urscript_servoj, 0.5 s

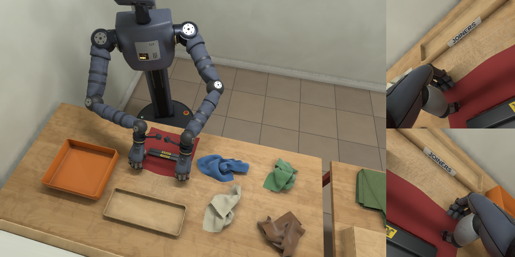R joints 53 18 -66 83 18 -85 76, 623 -88 16, 0 0 -100, 93 -36 0, 33, tips 15 23 124, 21 71 125, 4 71 125, -13 72 122, -28 74 109. L joints 65 22 -75 61 55 -48 23, 704 111 16, 0 0 -100, -94 35 0, 34, tips 15 -23 125, 21 -71 126, 4 -71 126, -12 -71 121, -28 -73 109. Torso joints 683. Base. Camera 1194 135 1219, -53 5 -85, 11 99 -1
servoj([0.9274, 0.3199, -1.1536, 1.4427, 0.3176, -1.4892, 1.3323]) # right
rq_move(168) # right
set_thumb([0.015, 0.023, 0.124]) # right
set_index([0.021, 0.071, 0.125]) # right
set_middle([0.004, 0.071, 0.125]) # right
set_ring([-0.013, 0.072, 0.122]) # right
set_little([-0.028, 0.074, 0.109]) # right
servoj([1.1383, 0.3908, -1.3177, 1.0676, 0.9520, -0.8341, 0.3931]) # left
rq_move(166) # left
set_thumb([0.015, -0.023, 0.125]) # left
set_index([0.021, -0.071, 0.126]) # left
set_middle([0.004, -0.071, 0.126]) # left
set_ring([-0.012, -0.071, 0.121]) # left
set_little([-0.028, -0.073, 0.109]) # left
set_torso([0.683])
set_base([0.000, 0.000, 0.0000])

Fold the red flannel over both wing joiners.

servoj([0.9234, 0.3146, -1.1556, 1.4290, 0.3140, -1.4787, 1.3322]) # right
set_middle([0.004, 0.071, 0.126]) # right
servoj([1.1320, 0.3820, -1.3171, 1.0456, 0.9556, -0.8222, 0.3801]) # left
rq_move(168) # left
set_thumb([0.016, -0.023, 0.124]) # left
set_index([0.020, -0.071, 0.126]) # left
set_ring([-0.012, -0.072, 0.121]) # left
